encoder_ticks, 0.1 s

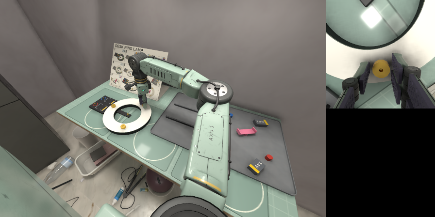R joints -2 101 -89 80 101 -93 124, 659 398 50, -1 0 -100, 67 74 -1, 31. Torso joints 586. Base. Head 28 43. Camera 229 39 521, 64 35 -68, 47 -88 0
2027,3196,1032,2959,3200,994,3461,31,586,0,0,2048,2371,2537

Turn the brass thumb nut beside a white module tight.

2026,3182,1049,2957,3184,978,3126,31,586,0,0,2048,2371,2537
